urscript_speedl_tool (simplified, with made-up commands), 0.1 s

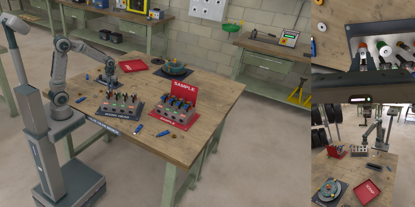R -301 934 1607, 0 100 -1, 99 0 -15, 15. Base. Camera 2050, 3 55 83, 100 -6 0

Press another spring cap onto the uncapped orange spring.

speedl(in_tool([0.000, -0.001, 0.040, 0.00, 0.00, 0.00]), a=5)
rq_move(219)
set_base([0.000, 0.000, 0.00])
